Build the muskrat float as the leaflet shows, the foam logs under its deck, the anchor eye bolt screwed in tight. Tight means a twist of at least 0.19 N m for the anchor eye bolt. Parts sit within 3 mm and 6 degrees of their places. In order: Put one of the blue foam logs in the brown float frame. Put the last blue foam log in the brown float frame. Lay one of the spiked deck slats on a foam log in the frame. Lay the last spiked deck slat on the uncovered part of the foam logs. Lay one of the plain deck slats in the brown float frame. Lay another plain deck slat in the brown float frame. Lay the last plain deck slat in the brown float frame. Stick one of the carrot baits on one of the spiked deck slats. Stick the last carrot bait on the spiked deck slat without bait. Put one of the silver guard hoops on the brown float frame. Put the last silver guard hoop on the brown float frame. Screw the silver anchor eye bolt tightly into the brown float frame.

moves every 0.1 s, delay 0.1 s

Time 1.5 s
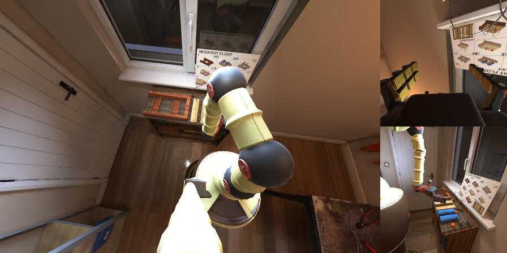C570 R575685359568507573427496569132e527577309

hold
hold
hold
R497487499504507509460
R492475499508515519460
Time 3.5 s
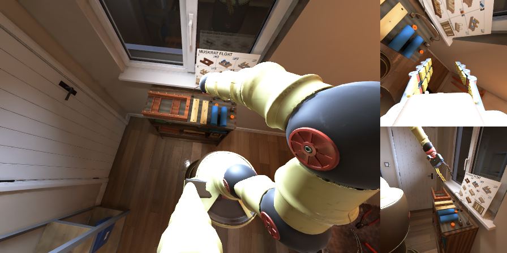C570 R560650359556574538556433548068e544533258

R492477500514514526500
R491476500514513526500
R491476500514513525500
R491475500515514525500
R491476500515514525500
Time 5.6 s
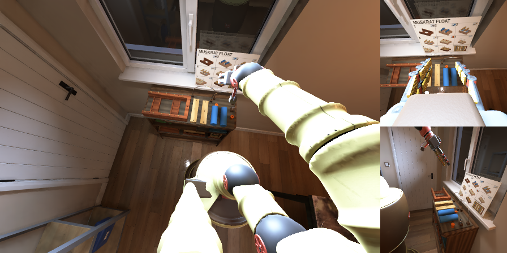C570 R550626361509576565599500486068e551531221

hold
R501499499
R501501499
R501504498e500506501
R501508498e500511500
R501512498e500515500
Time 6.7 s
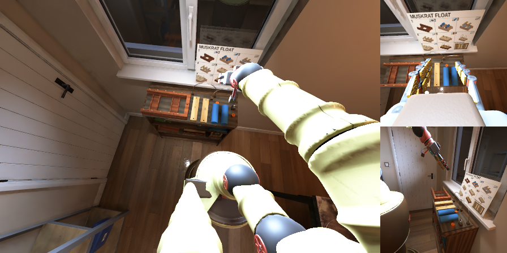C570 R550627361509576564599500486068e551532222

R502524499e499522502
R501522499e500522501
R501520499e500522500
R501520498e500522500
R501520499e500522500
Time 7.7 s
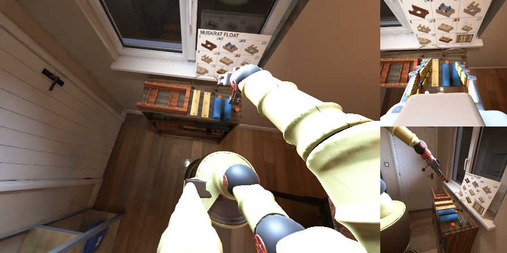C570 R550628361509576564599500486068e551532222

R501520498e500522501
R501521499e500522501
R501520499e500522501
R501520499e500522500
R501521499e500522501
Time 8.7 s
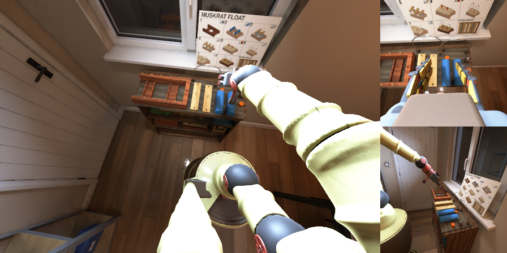C570 R550628361509576565599500486068e551532222

R501520498e500521500
R501519499e500521500
R501519499e500521500
R501520499e500521501
R501519498e500520500
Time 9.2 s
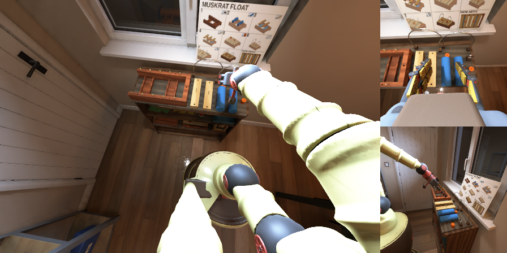C570 R550628361509576564599500487068e551532222

R501519498e500520500
R501518499e500520501
R501519499e500520501
R501518499e500520501
R501519499e500520500
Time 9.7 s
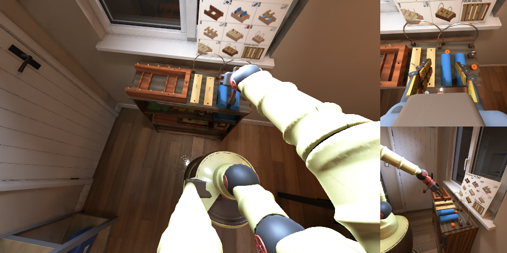C570 R550628361509576564599500486068e551531222

R501518499e500520500
R501519499e500520501
R501518499e500519500
R501519498e500519501
R501517499e500519500
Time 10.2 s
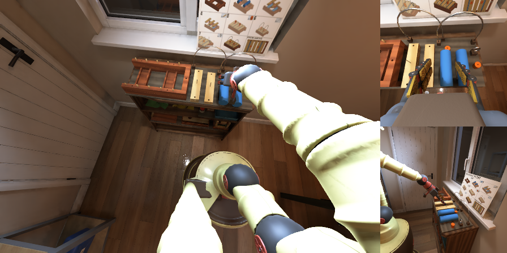C570 R550628361509576564599500486068e551531222

R501518499e500519500
R501518499e500519500
R501516499e500519500
R501513499e500518498
R501509499e500516498
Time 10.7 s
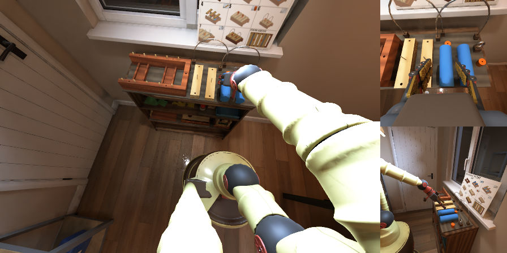C570 R550628361509576565599500487068e551532222

R501506498e500510499
hold
hold
hold
hold
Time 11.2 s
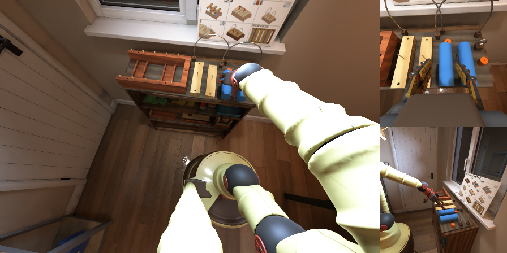C570 R550627361509576565599500486068e551532221

hold
R504507504
R507516509500501501500
R508524512
R506525510
R504527508501501500500
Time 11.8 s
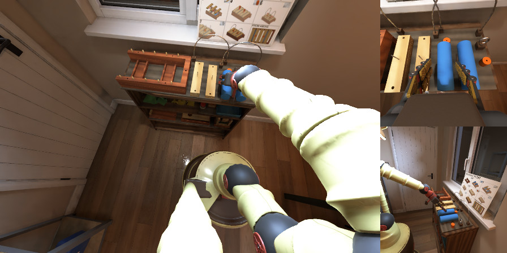C570 R552633364509576564599501486068e550531228

R503528505
R501519503
R501506500
hold
R501498498500499500481
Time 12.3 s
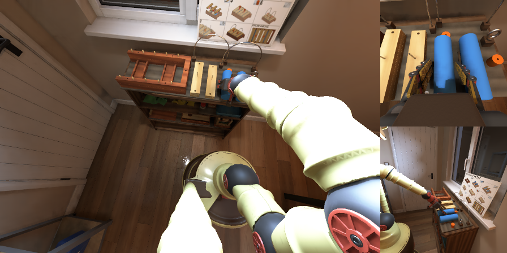C570 R553644367509576565599501485068e549534235

hold
R501499500500500500500
hold
hold
hold
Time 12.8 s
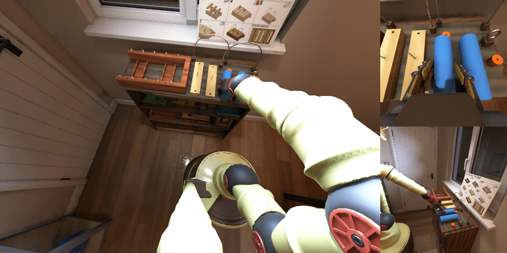C570 R553644367509576564599500485057e549534235

hold
hold
R500499499500500500492
hold
hold
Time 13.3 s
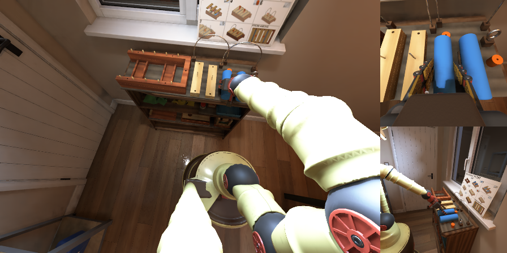C570 R553644367509576564599500485055e549534235

hold
hold
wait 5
R502499499
hold
hold
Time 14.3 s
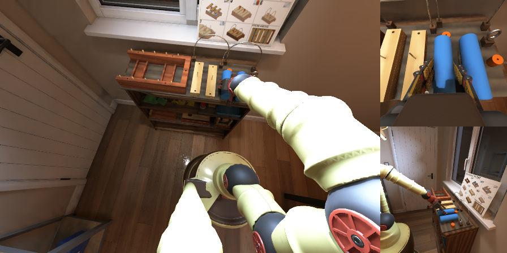C570 R553644367509576565599501485055e549534236

hold
R501475499
R500452500
R495437501
R487443502
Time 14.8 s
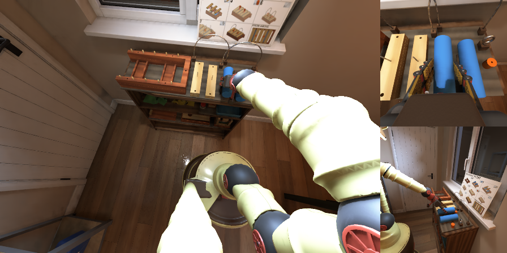C570 R553635367509576565599500485055e549531231

R470456506
R454472509
R444488511
R441495512
R441498511
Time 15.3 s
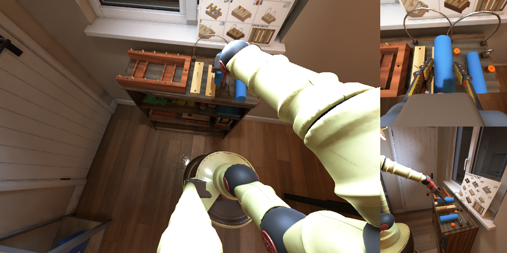C570 R533617371511576564599500484055e552530234

R441498510
R441498510
R441498510
R442498511
R442498511
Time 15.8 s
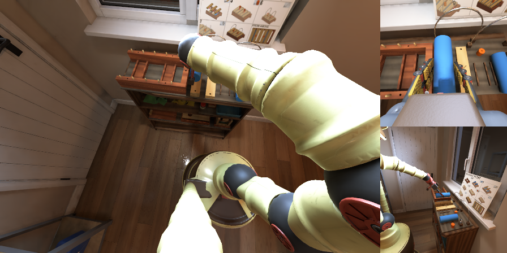C570 R506617377510576564599500484055e548530246

R442498510
R442497510
R442497510
R442498511
R442498511
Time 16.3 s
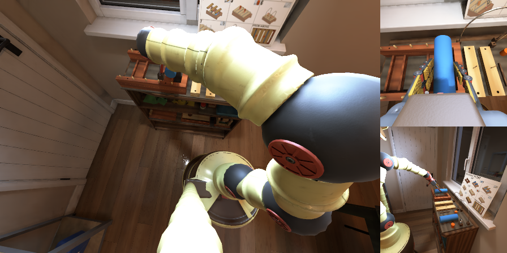C570 R474616383510576564599500485055e530533264

R442498511
R442497510
R443498510
R443498510
R443499510
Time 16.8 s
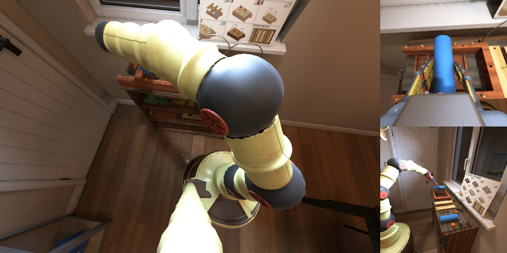C570 R447616388510576564599500485055e515539274

R449504509
R459510507
R477513504
R493511501
R502506499
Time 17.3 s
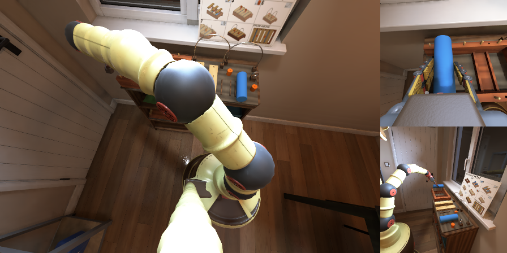C570 R425620393510576564599500484055e499549283

hold
hold
R501500499
hold
hold
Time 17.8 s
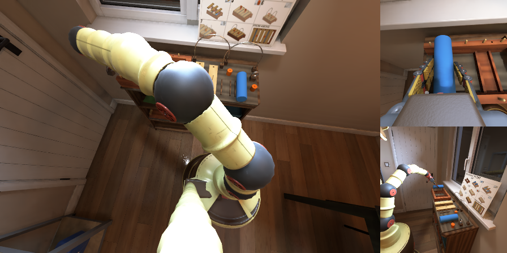C570 R424622393509576565599501485055e499549283

R501497499
hold
hold
R501497499
hold
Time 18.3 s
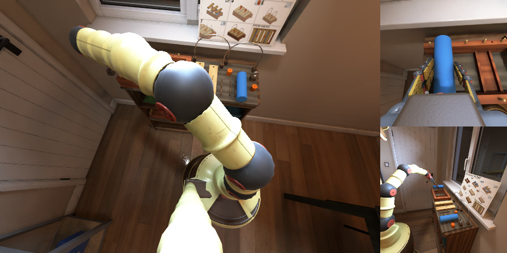C570 R424623393509576565599501485055e499549283

hold
hold
R501503499
R500509500500500499500
R501519500
R500524500
